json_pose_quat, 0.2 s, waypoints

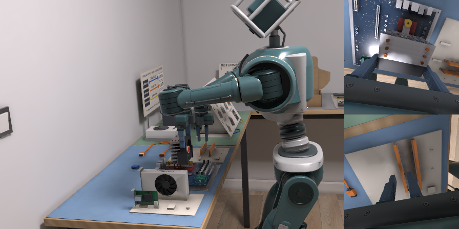R 379 -307 69, 0 0 -100, -100 1 0, 25. L 398 -50 135, 0 -1 -100, -1 -100 1, 95. Base. Camera -23 1584 638, 27 -94 -22, -96 -26 -8
{"right": {"position": [0.379, -0.307, 0.069], "rotation": [0.000, -0.704, 0.710, -0.001], "gripper": 0.025}, "left": {"position": [0.398, -0.050, 0.135], "rotation": [0.003, 1.000, -0.004, -0.002], "gripper": 0.095}, "base": [0.000, 0.000, 0.000]}

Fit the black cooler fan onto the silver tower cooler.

{"left": {"position": [0.398, -0.050, 0.134], "rotation": [0.002, 1.000, -0.004, -0.001], "gripper": 0.103}}
